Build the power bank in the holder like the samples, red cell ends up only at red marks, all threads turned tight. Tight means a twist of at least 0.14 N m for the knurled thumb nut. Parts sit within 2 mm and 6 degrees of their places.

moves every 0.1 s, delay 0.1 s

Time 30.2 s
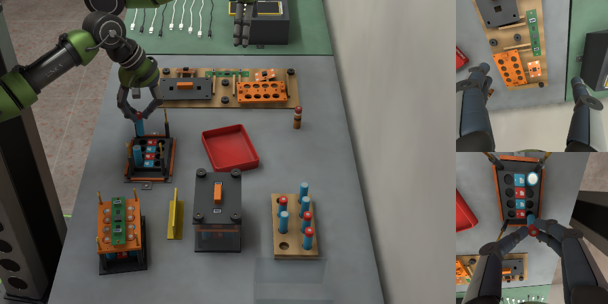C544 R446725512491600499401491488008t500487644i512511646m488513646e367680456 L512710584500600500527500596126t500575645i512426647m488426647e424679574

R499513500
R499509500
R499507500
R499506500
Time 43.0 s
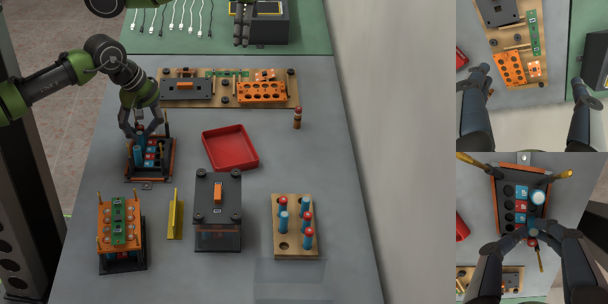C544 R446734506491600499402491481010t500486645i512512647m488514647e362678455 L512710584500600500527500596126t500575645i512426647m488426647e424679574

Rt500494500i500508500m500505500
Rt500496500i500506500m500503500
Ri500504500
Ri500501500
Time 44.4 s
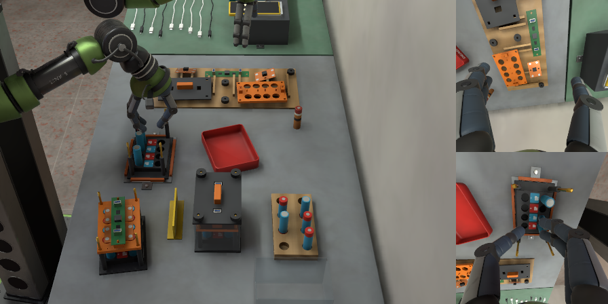C544 R456723502492600500401492487023t500480645i512519647m488519647e366680459 L512710584500600500527500596126t500575645i512426647m488426647e424679574

R577490464500514499500
R577492460499514499500
R576492457499514499500
R574492453499514498500
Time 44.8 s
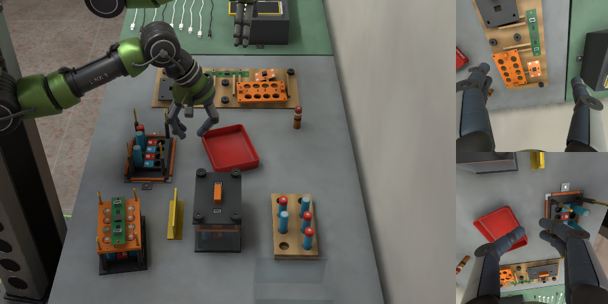C544 R480721491491600501400491502023t500480645i512519647m488519647e383681468 L512710584500600500527500596126t500575645i512426647m488426647e424679574

R573492450499515498500
R571492447499515498500
R569492445500515499500
R565492444500514499500
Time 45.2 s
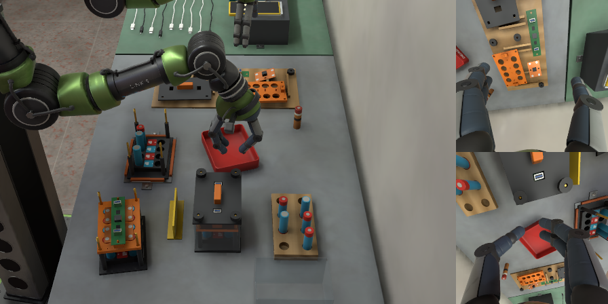C544 R504718475492600502402492518023t500480645i512519647m488519647e403679470 L512710584500600500527500596126t500575645i512426647m488426647e424679574

R561495445500513499500
R551505452499512499500
R540517461499509499500
R525526474499506499500
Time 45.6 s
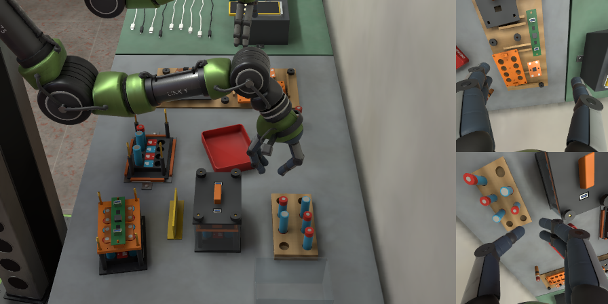C544 R523718458493600503406492532023t500480645i512519647m488519647e422672467 L512710584500600500527500596126t500575645i512426647m488426647e424679574

R513528486
R505521495
R500512499
hold
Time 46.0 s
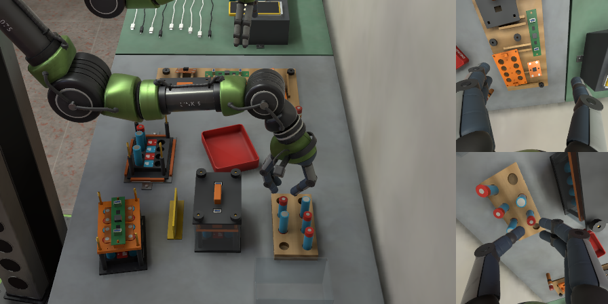C544 R528726453493600503407493536023t500480645i512519647m488519647e428669464 L512710584500600500527500596126t500575645i512426647m488426647e424679574

hold
R499500500
hold
hold
R500509499500505499500
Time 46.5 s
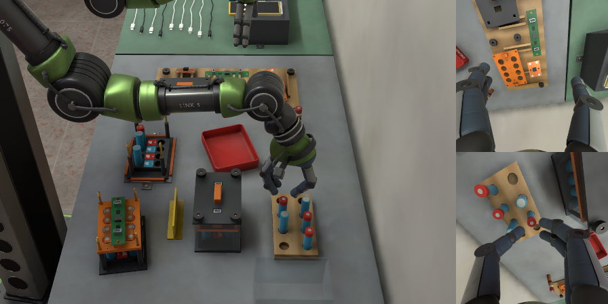C544 R528727453494600503407493536023t500480645i512519647m488519647e428669464 L512710584500600500527500596126t500575645i512426647m488426647e424679574

R500518499500510499500
R499523499
R499520499500506500500t500504500i500495500m500495500
R499513499t500505500
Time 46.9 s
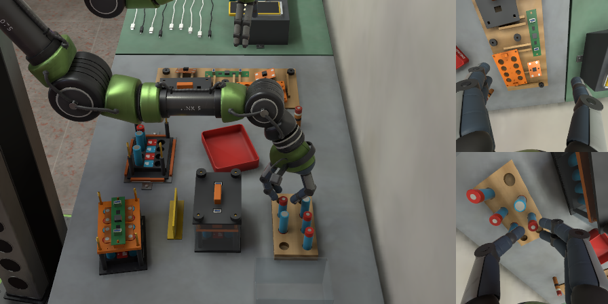C544 R528732453494600503410493543023t500480645i512519647m488519647e429669465 L512710584500600500527500596126t500575645i512426647m488426647e424679574

R499507500i500495500m500495500
Rt500505500i500494500m500494500
Rt500505500i500494500m500495500
Rt500502500i500494500m500494500
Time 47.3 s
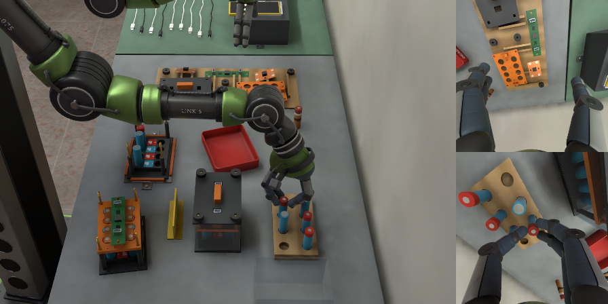C544 R528735453494600503411493544012t500485646i512514647m488513647e429669465 L512710584500600500527500596126t500575645i512426647m488426647e424679574

Rt500503499i500497499m500498499
Rt500508496i500494497m500494497
Rt500513494i500491495m500492495
Rt500513494m500491496
Ri500489496m500490496
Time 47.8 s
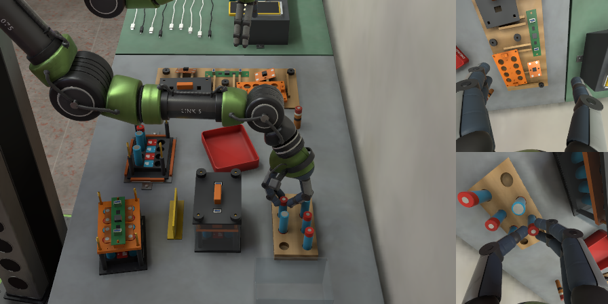C544 R528735453494600503411493544008t500487645i512512647m488512646e429669465 L512710584500600500527500596126t500575645i512426647m488426647e424679574

hold
hold
hold
R499497500
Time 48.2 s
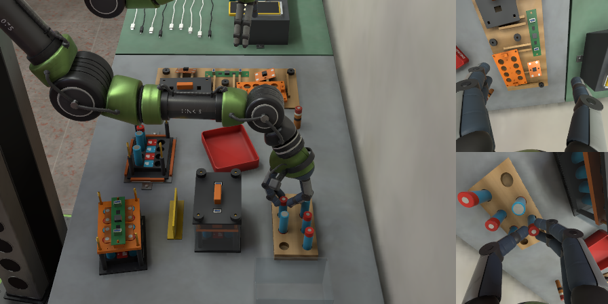C544 R528735453494600503411493544008t500487644i512512647m488512646e429669465 L512710584500600500527500596126t500575645i512426647m488426647e424679574

R499489500
R498479501
R493467507500499500500
R487460515500498500500
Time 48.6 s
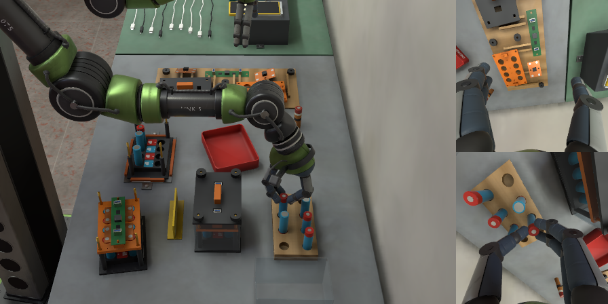C544 R528731453494600503411493544008t500487644i512512647m488512646e429669465 L512710584500600500527500596126t500575645i512426647m488426647e424679574

R475463530500495500500
R462471543500493501500
R451481554500491501500
R444489559500490501500
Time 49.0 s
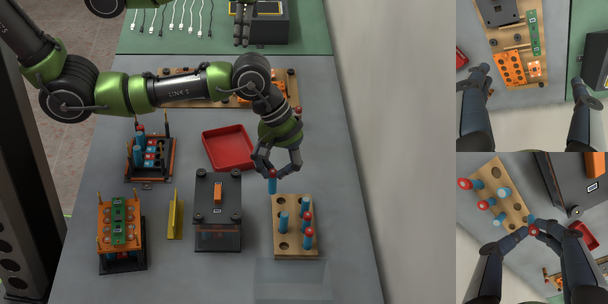C544 R520721463494600503408494539008t500487644i512512647m488512646e422672467 L512710584500600500527500596126t500575645i512426647m488426647e424679574

R438494559500489501500
R434496556501489501500
R429496550501489501500
R426497544501488501500
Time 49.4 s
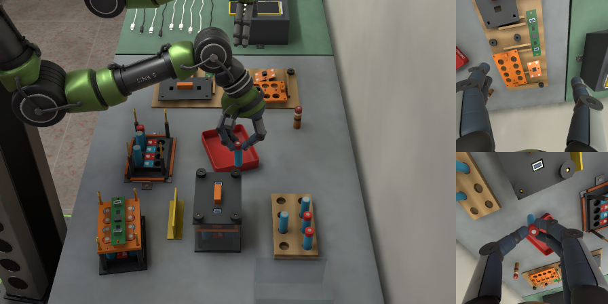C544 R501718481494600502404493528008t500487644i512512647m488512646e406678471 L512710584500600500527500596126t500575645i512426647m488426647e424679574

R422497538500488501500
R419497532500488501500
R418497525501489501500
R419497519501490501500
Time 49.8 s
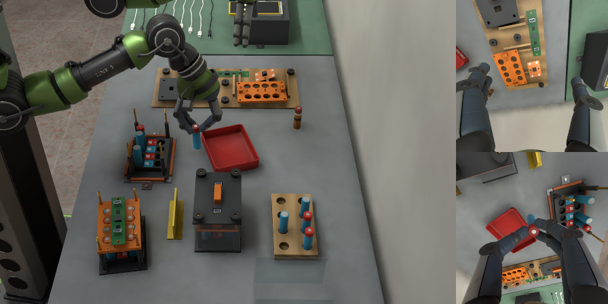C544 R477718494493600501402493516008t500487644i512512647m488512646e387681470 L512710584500600500527500596126t500575645i512426647m488426647e424679574

R425498514501491501500
R434498510500492501500
R446498507500493501500
R458498505500495501500
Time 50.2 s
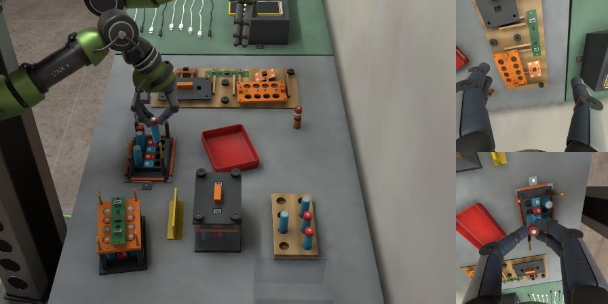C544 R454717499493600500400493506008t500487644i512512647m488512646e368680461 L512710584500600500527500596126t500575645i512426647m488426647e424679574

R473499502
R486500501500498501500
Rt500511496i500489495
hold
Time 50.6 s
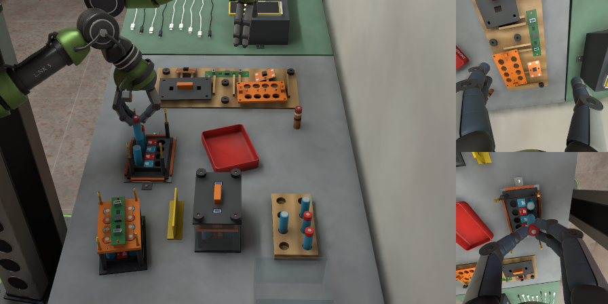C544 R446717500492600500400492502008t500487644i512512647m488512646e362678455 L512710584500600500527500596126t500575645i512426647m488426647e424679574

hold
hold
hold
R497507500
R496515500
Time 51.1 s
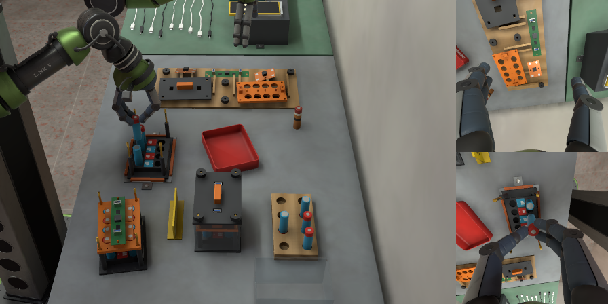C544 R446717500492600500400492502008t500487645i512512646m488511646e362678455 L512710584500600500527500596126t500575645i512426647m488426647e424679574

R496524500
R497529500
R498528500
R499525500
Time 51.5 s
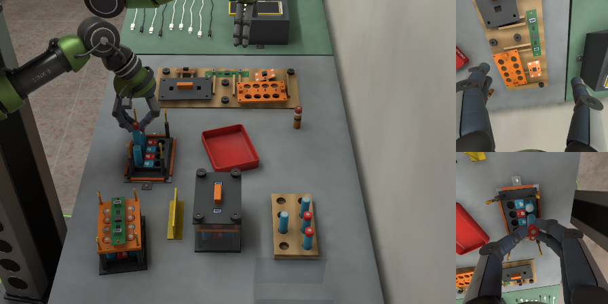C544 R445723500491600500400491502008t500487645i512512646m488511646e360678454 L512710584500600500527500596126t500575645i512426647m488426647e424679574

R499519500
R499513500
R499509500
R499507500
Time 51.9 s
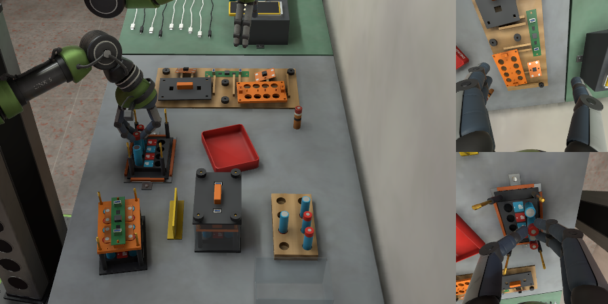C544 R445730500491600500400491502008t500487645i512512646m488511646e360678454 L512710584500600500527500596126t500575645i512426647m488426647e424679574

R499505500
R499504499
hold
hold
